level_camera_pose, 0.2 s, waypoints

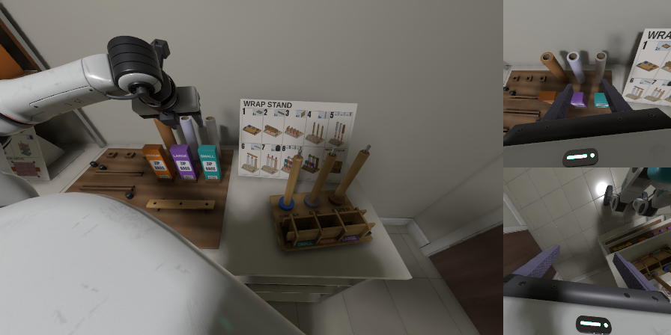R 474 214 -75, 0 100 0, -83 0 56, 128. L -195 266 453, -9 75 66, 99 0 14, 68. Base. Head 34 45. Camera 526, 0 71 71, 100 0 0
R619554231500600500417500556128 L451566363491575566599500514068 B500500500 E500500

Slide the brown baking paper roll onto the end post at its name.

L429570376490574566599500515068
